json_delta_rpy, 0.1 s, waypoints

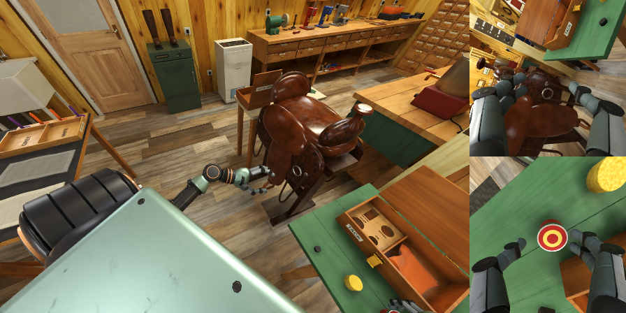R 330 -431 63, 1 1 -100, 88 47 1, 69, tips 0 -44 146, 12 43 147, -12 43 147. L 471 124 187, 56 -78 -29, -52 -6 -85, 67, tips 0 43 145, 12 -42 147, -12 -41 147. Base. Camera 115 43 756, 53 36 -77, 57 -82 0

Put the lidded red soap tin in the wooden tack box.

{"right": {"position": {"x": 0.9, "y": -1.4, "z": -0.8}, "rotation": {"roll": -0.1, "pitch": -0.2, "yaw": -0.2}, "grip": 0.57, "thumb": {"thumb_x": 0.0, "thumb_y": -1.3, "thumb_z": -0.1}, "index": {"index_x": 0.0, "index_y": 1.6, "index_z": -0.1}, "middle": {"middle_x": 0.0, "middle_y": 1.7, "middle_z": -0.1}}, "left": {"position": {"x": 0.5, "y": 0.0, "z": -0.5}, "rotation": {"roll": -0.2, "pitch": -0.2, "yaw": -0.5}, "grip": 0.54, "thumb": {"thumb_x": 0.0, "thumb_y": -0.2, "thumb_z": 0.0}, "index": {"index_x": 0.0, "index_y": 1.1, "index_z": 0.0}, "middle": {"middle_x": 0.0, "middle_y": -0.1, "middle_z": 0.0}}, "base": {"forward": -0.4, "left": 0.3, "turn_left": 0.0}}
